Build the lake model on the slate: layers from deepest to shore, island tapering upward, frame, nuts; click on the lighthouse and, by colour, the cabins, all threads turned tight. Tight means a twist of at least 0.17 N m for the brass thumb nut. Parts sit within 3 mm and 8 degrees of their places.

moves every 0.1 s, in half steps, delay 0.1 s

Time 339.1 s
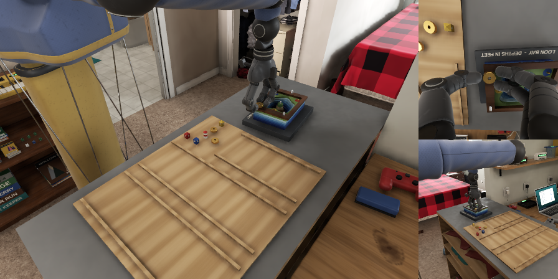C539 R536621447500600500560500580024t500476659i515523660m485522660e464508372

R501500503500406500500e507474507
R501496503498404499500
R501496503498404499500
R502496504500402500500e506468509
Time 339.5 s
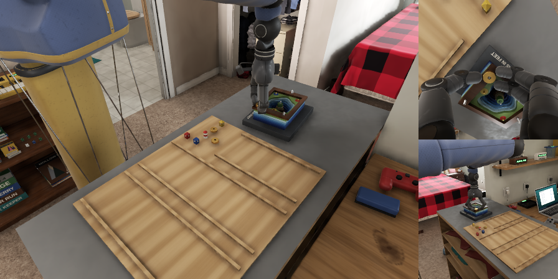C539 R537621447500600500492500600024t500476659i515523660m485522660e466502373

R499498504500406500500
R501496503498406499500
R499496504498404499500
R501496506500402500500e507468514
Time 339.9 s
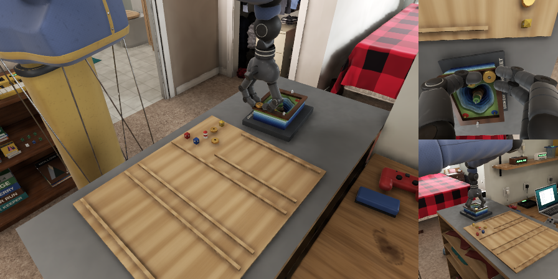C539 R537621447500600500427500568024t500476659i515523660m485522660e467494375

R499498504500402500500
R499496504500400500500e508464520
R497498505500400500500
R499496504501402498500
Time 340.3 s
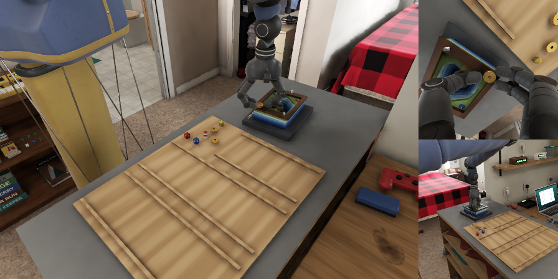C539 R537621447500600500400500499024t500476659i515523660m485522660e469486379

R499496504499400497500e506462520
R498496503498400499500
R497496505500400500500
R497498505500400500500
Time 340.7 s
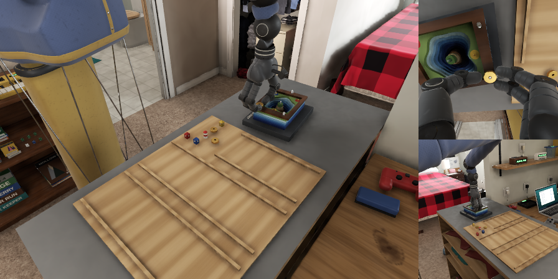C539 R537621448500600500436500423024t500476659i515523660m485522660e470475385

R496498502498402499500e508462532
R498496503498400499500
R498496503500398500500
R497498501500398500500
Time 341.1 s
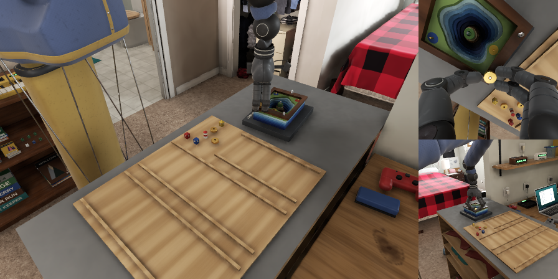C539 R537621448500600500498500400024t500476659i515523660m485522660e471468391

R497496501500396500500e509462542
R498496503500394500500
R498496503500412500500t500505500i500496501m500496501
R497498501500454500500
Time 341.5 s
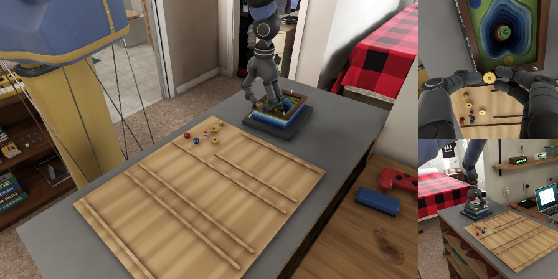C539 R537621448500600500570500428024t500476659i515523660m485522660e473458399

Ri500495500m500495500
R499498502t500498500i500494500m500500499
Ri500495500
Ri500495500
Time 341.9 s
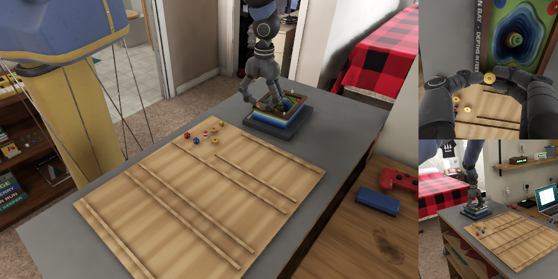C539 R536621447500600500583501444017t500479659i515516660m485520660e473456401

Ri500494499
hold
Ri500494500
Rt500501499i500498499
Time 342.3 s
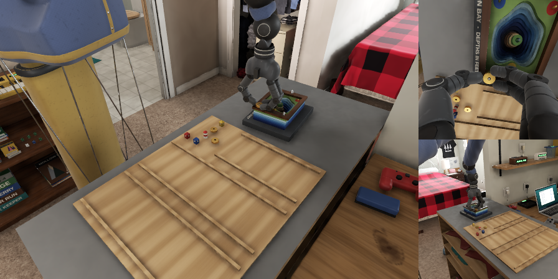C539 R537621448499600500583501444016t500478659i515512661m485520660e473456401

Rt500504498i500497498m500498499
Rt500508497i500495496m500495498
Rt500509496i500493496m500493498
Ri500493496m500494498
Rt500507497i500492497m500494498
Rt500507497m500493498
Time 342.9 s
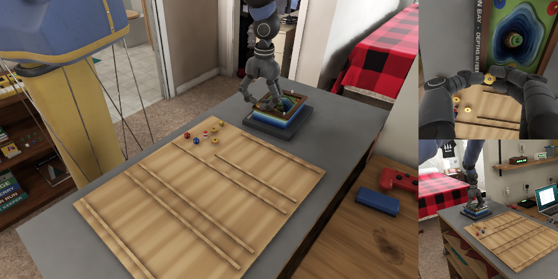C539 R537621448499600500583501444010t500482658i515510660m485518660e473456401

hold
Rt500508496m500493497
hold
R499498502500516500500
R499498502500556500500
R498500503500590500500
R498500503500604500500t500507497i500494497
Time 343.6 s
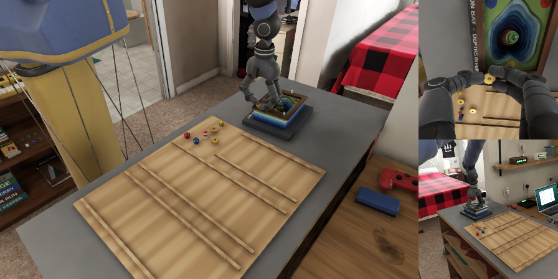C539 R537620448499600500571501429010t500482658i515510660m485518660e472458399

R498500503500606500500t500508496i500493496e497546465
R498498503500606500500m500492496
R495498504500604500500
R495500504500602500500
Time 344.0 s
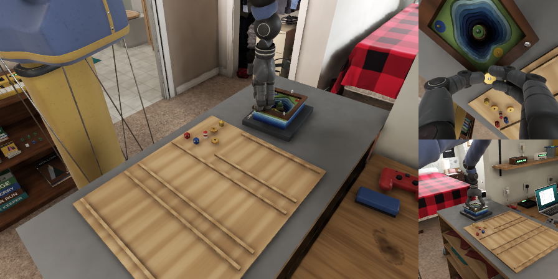C539 R537620448500600500499500400010t500482658i515510660m485518660e471467390

R495500504500600500500
R497500505499602502500e499546480
R496500507499602502500
R496500507500600500500
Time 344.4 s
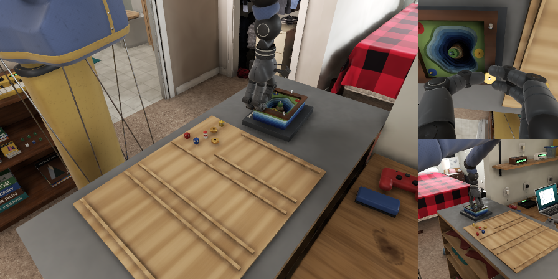C539 R538621447500600500430500429009t500482658i515509660m485518660e470477383

R496500507500600500500
R496500507500600500500e499542487
R497500508500602500500
R497500508500600500500
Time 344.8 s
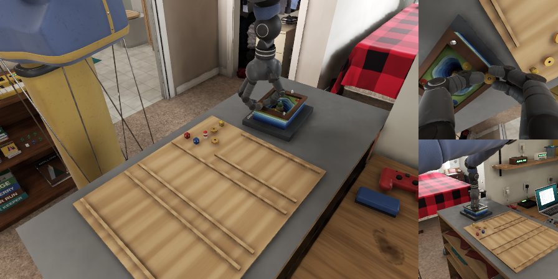C539 R537621446500600500400500497010t500482658i515509660m485518660e468486378

R499500509500598500500
R499500509499598502500e501540496
R500500507499598502500e501536498
R500500507500596500500
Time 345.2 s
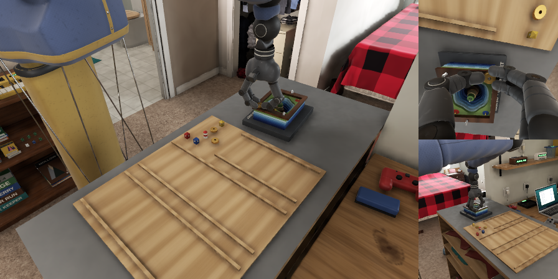C539 R537621446500600500426500567009t500482658i515509660m485518659e467494375

R500500507500596500500
R501500506502598501500i500494497m500492496e497536493
R503500507500598500500
R503500507500596500500
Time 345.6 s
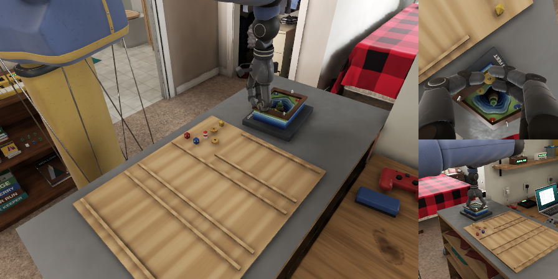C539 R536621447500600500499500600009t500482658i515509660m485518659e465503372

R504500505500596500500e498530499
R502500504500596500500
R503500502500596500500
R503500502502598501500
